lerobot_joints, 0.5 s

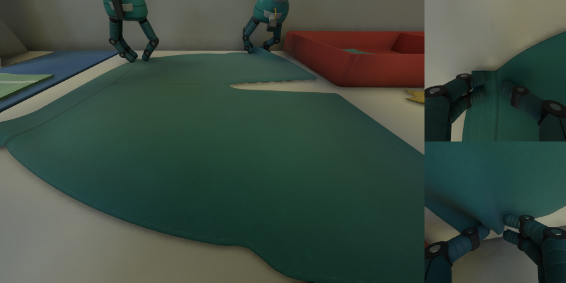R joints 105 29 -63 28 73 -58 -65, 805 -142 818, 48 11 -87, 2 99 13, 15, tips 0 -15 142, 12 18 144, -12 17 144. L joints 94 44 -52 66 61 -87 125, 692 197 818, 26 6 -96, -4 -100 -8, 17, tips 0 15 142, 12 -18 145, -12 -19 144. Torso joints 387. Base. Head 0 38. Camera 182 0 923, 79 0 -62, 0 -100 0
{"right_j1.pos": 104.9, "right_j2.pos": 29.0, "right_j3.pos": -63.0, "right_j4.pos": 28.1, "right_j5.pos": 73.5, "right_j6.pos": -58.0, "right_j7.pos": -64.8, "right_grip.pos": 12, "right_thumb_x.pos": 0.0, "right_thumb_y.pos": -15.0, "right_thumb_z.pos": 141.9, "right_index_x.pos": 11.5, "right_index_y.pos": 17.7, "right_index_z.pos": 144.0, "right_middle_x.pos": -11.5, "right_middle_y.pos": 17.1, "right_middle_z.pos": 144.3, "left_j1.pos": 93.9, "left_j2.pos": 44.2, "left_j3.pos": -52.3, "left_j4.pos": 66.2, "left_j5.pos": 61.0, "left_j6.pos": -87.0, "left_j7.pos": 125.4, "left_grip.pos": 13, "left_thumb_x.pos": 0.0, "left_thumb_y.pos": 15.4, "left_thumb_z.pos": 142.2, "left_index_x.pos": 11.5, "left_index_y.pos": -18.2, "left_index_z.pos": 144.8, "left_middle_x.pos": -11.5, "left_middle_y.pos": -19.1, "left_middle_z.pos": 144.4, "t1.pos": 386.9, "forward.pos": 0.0, "left.pos": 0.0, "turn_left.pos": 0.0, "pan.pos": 0.0, "tilt.pos": 38.0}

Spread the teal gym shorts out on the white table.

{"right_j1.pos": 104.3, "right_j2.pos": 29.0, "right_j3.pos": -61.8, "right_j4.pos": 27.9, "right_j5.pos": 74.7, "right_j6.pos": -57.3, "right_j7.pos": -65.9, "right_grip.pos": 0, "right_thumb_x.pos": 0.0, "right_thumb_y.pos": -2.6, "right_thumb_z.pos": 138.7, "right_index_x.pos": 11.5, "right_index_y.pos": 4.6, "right_index_z.pos": 142.1, "right_middle_x.pos": -11.5, "right_middle_y.pos": 4.3, "right_middle_z.pos": 141.5, "left_j1.pos": 94.4, "left_j2.pos": 43.0, "left_j3.pos": -53.0, "left_j4.pos": 65.2, "left_j5.pos": 60.3, "left_j6.pos": -87.3, "left_j7.pos": 125.7, "left_grip.pos": 0, "left_thumb_x.pos": 0.0, "left_thumb_y.pos": 4.8, "left_thumb_z.pos": 141.1, "left_index_x.pos": 11.5, "left_index_y.pos": -7.4, "left_index_z.pos": 143.2, "left_middle_x.pos": -11.5, "left_middle_y.pos": -6.8, "left_middle_z.pos": 143.3, "t1.pos": 386.8, "forward.pos": 0.0, "left.pos": -0.1, "turn_left.pos": 0.0, "pan.pos": 0.0, "tilt.pos": 38.0}
